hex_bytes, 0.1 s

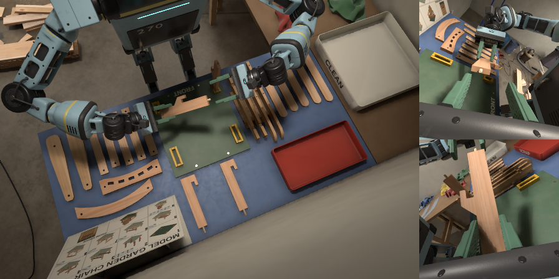R -117 956 387, 84 36 41, 29 35 -89, 35. L 50 875 430, -91 38 -18, -32 -34 89, 60. Base. Camera 1112, 3 96 28, 100 -3 0

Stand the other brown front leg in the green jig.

7F67E2817800800800C5480080080080080080074E800800800
